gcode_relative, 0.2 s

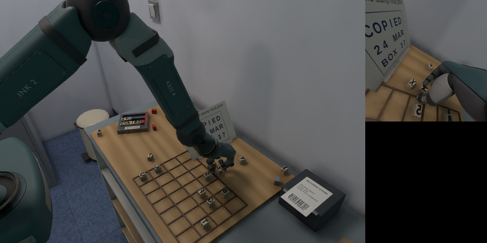R 611 -34 33, -2 12 -99, 97 -25 -5, 14, tips 15 26 124, 15 67 126, 7 44 74. Base. Camera 207 -482 655, 43 69 -58, 82 -57 -6

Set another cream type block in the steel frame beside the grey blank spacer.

G91 G1 X0.0 Y0.0 Z0.0 A0.0 B0.0 C0.0 S12.8
M100 (thumb) 0.0 3.3 0.2
M100 (index) 0.1 -2.7 0.0
